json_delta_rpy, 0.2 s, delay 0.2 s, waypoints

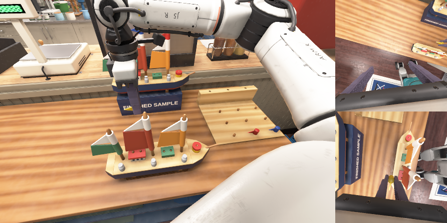R 468 -136 248, -1 -2 -100, -92 40 0, 20. L 434 270 516, 0 0 -100, 0 -100 0, 128. Base. Head -32 44. Camera 139 -44 546, 61 -38 -69, -53 -85 0

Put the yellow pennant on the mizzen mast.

{"right": {"position": {"x": -26.6, "y": 84.1, "z": 24.6}, "rotation": {"roll": 0.7, "pitch": -0.6, "yaw": -0.4}, "grip": 0.00}, "left": {"position": {"x": 0.0, "y": -0.1, "z": 0.1}, "rotation": {"roll": -0.1, "pitch": 0.0, "yaw": 0.0}}, "head": {"pan": 0.2, "tilt": -0.1}}
